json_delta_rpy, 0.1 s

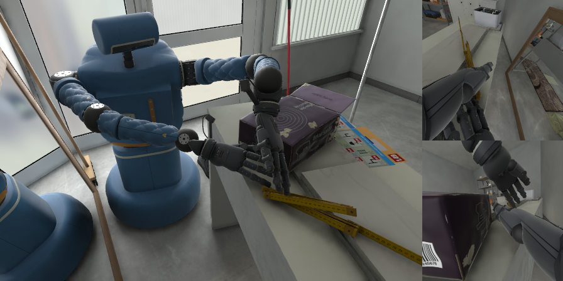R 737 334 754, 1 81 -58, 90 24 35, 28, tips 58 103 74, 33 143 96, 6 153 101, -22 144 97. L 834 261 838, 10 -64 -76, -86 -43 25, 27, tips 58 -103 74, 33 -140 100, 6 -153 101, -22 -141 101. Camera 1303 61 1264, -80 19 -57, 25 97 -2

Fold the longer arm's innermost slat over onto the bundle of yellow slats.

{"right": {"position": {"x": 0.0, "y": 0.1, "z": 0.0}}, "left": {"position": {"x": 1.1, "y": -1.3, "z": -2.1}, "rotation": {"roll": 0.4, "pitch": -0.1, "yaw": -0.3}, "grip": 0.27, "index": {"index_x": 0.0, "index_y": 3.9, "index_z": 3.9}}}
